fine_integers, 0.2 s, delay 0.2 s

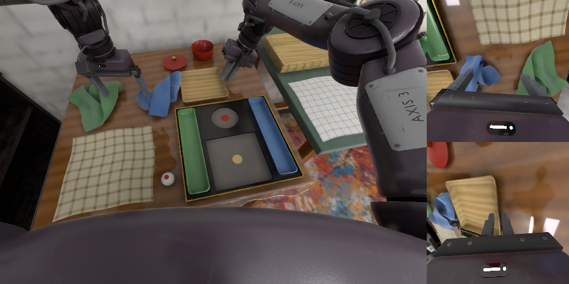R 655 -46 737, -9 44 -89, 18 -87 -45, 16. L 506 266 802, 0 0 -100, 0 100 0, 110. Base. Head 0 60. Camera 123 1 1169, 50 0 -87, 0 -100 0
65470,-4633,73684,-26582,-2716,670,1588,50581,26633,80203,1,-31395,21,11000,0,0,0,-3,10458

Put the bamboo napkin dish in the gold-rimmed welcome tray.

65399,-4170,72713,-26584,-2712,661,1588,50579,26643,80200,2,-31405,7,11000,-1,0,0,4,10457
